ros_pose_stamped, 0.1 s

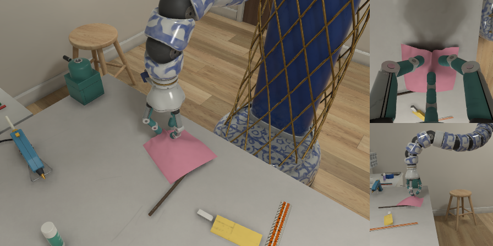R 714 -26 48, -1 0 -100, -73 68 1, 30, tips 0 -23 147, 20 11 146, -20 11 147. Camera 1129 370 618, -56 -46 -69, -64 77 1
pose: {position: {x: 0.7139, y: -0.0256, z: 0.0477}, orientation: {x: 0.400, y: -0.916, z: -0.003, w: 0.003}}
gripper: {position: 0.0298}
thumb: {thumb_x: 0.0000, thumb_y: -0.0230, thumb_z: 0.1469}
index: {index_x: 0.0198, index_y: 0.0111, index_z: 0.1465}
middle: {middle_x: -0.0199, middle_y: 0.0115, middle_z: 0.1468}

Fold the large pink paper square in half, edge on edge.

pose: {position: {x: 0.7145, y: -0.0257, z: 0.0324}, orientation: {x: 0.401, y: -0.916, z: -0.003, w: 0.001}}
gripper: {position: 0.0300}
thumb: {thumb_x: 0.0000, thumb_y: -0.0231, thumb_z: 0.1469}
index: {index_x: 0.0199, index_y: 0.0112, index_z: 0.1471}
middle: {middle_x: -0.0202, middle_y: 0.0115, middle_z: 0.1471}
